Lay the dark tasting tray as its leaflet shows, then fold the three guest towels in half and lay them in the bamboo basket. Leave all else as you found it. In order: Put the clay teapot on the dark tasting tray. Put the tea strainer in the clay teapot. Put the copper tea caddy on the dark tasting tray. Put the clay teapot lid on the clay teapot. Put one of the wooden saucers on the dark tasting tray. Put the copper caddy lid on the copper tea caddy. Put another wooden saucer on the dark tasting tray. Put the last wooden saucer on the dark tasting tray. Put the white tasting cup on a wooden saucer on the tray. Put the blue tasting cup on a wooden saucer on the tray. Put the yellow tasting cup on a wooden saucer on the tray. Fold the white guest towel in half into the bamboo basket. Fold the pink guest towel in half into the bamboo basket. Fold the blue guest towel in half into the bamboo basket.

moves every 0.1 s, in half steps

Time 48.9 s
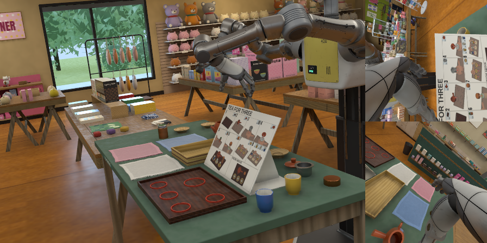C512 R540540791501600500407500463104t506462616i525642613m507639615r489640611e622536849 L544555638511583555409486539104t509510633i525388635m506387635r489387631e596494600

hold
hold
Lr500502500
Lr499521500
Li501500500r499555485
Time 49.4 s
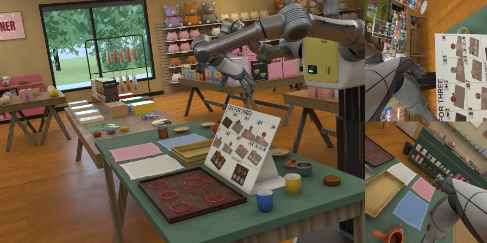C512 R540540791501600500407500463104t506461615i525643612m507642612r488643608e622536849 L544555638511583555409486539104t509510633i525388635m506387635r488393632e596494600

Lr500563458
Lr501544444
Lr502516457
hold
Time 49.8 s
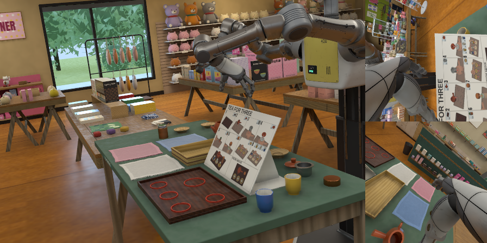C512 R540540791501600500407500463104t506461615i525643612m507642612r488643608e622536849 L544555638511583555409486539104t509510633i526388635m506387635r489457578e596494600

Lr501500494
R504498498t500501501i500496503m500499502r500498502 L506498498t501496501i500502501m500502500r500500498
R503506501500496500500t500504503i500493506m500495505r500495505 L517494488496506502500t501494501i500506501m500505500
R503516503500492500500t501508506i500490509m500492508r500491508 L529490477493514503500i500505500
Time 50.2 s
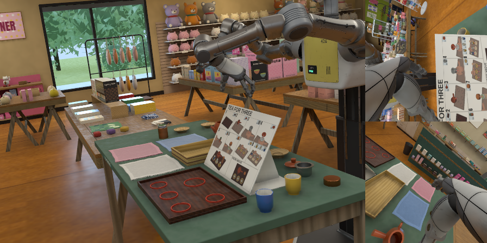C512 R540541792501600500407501462104t506462616i525639615m507641614r489641610e622536849 L545555637512583554410486541100t509506634i526391636m506390635r489457572e597493599

R504526505500490500500t501509509i500490509m500489509r500490509 L542486467489520505500m500504500
R505532507501488502500t500505506i500495505m500495505r500495505 L551482461485524506500i500497498e526450485
R505532507501486502500t500502503i500496503m500495504r500495504 L554482457485526506500i500495498
R503532507500486500500t500503502m500499500 L554482457485528506500i500491498
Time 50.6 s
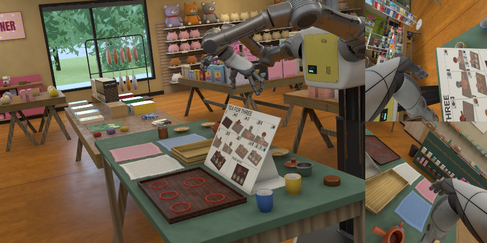C512 R540546793500600500411500455104t506470624i525631623m507632622r489633618e625541849 L553552630515588545417486554093t510504634i525397638m506393635r489457572e604483594

R501534508500488500500t499510505i500493503m500497501 L553484456485528504500t500492501i500495499m500504500r500500498
R502534506500488500500t500502501i500499500m500499501r500499501 L551484456483526505500t500500499i500493498m500501500r500500499
R503534507500486500500t499504501i500497501m500498501 L554484457483526505500t500501499i500500499r500500501
R503532507501486502500t498510504i500494503m500496502 L554482457485528504500i500500499m500498500r500500501
